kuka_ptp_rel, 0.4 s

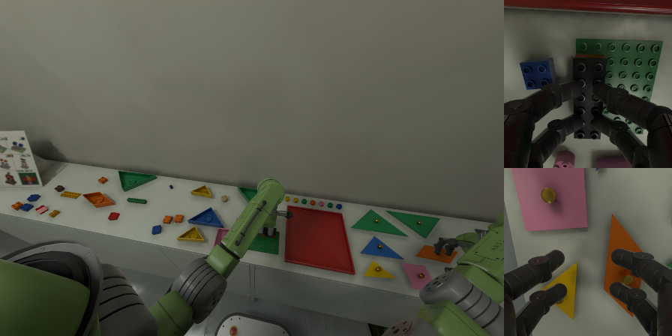R joints 50 30 38 36 133 131 81, 438 -630 78, 1 -1 -100, 100 3 1, 43, tips 18 -29 147, 18 30 147, -18 29 147, -18 -30 146. L joints -25 -19 79 45 49 -133 76, 456 18 51, 1 0 -100, -100 -3 -1, 9, tips 18 12 146, 18 -14 146, -18 -12 147, -18 13 147. Torso joints 739. Base. Camera 111 12 730, 71 13 -69, 18 -98 0

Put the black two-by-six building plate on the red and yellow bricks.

R: PTP_REL {A1 -0.10, A2 0.42, A3 -0.39, A4 -0.22, A5 0.09, A6 -0.22, A7 0.23}
R: GRIP(43.2)
L: PTP_REL {A1 0.06, A2 0.68, A3 -1.99, A4 0.09, A5 -1.27, A6 1.95, A7 -1.34}
L: GRIP(0.0)
